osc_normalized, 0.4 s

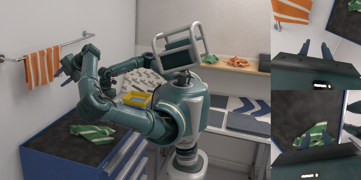R 470 -118 293, 0 0 -100, -100 -8 0, 39. L 517 205 564, 76 0 -65, -65 0 -76, 40. Base. Camera -194 1126 973, 34 -86 -37, -93 -37 2

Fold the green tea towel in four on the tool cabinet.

[-0.029, 0.010, -0.080, 0.014, -0.002, -0.029, 0.29, 0.000, 0.000, 0.000, 0.000, 0.000, 0.000, 0.28, 0.000, 0.000, 0.000]
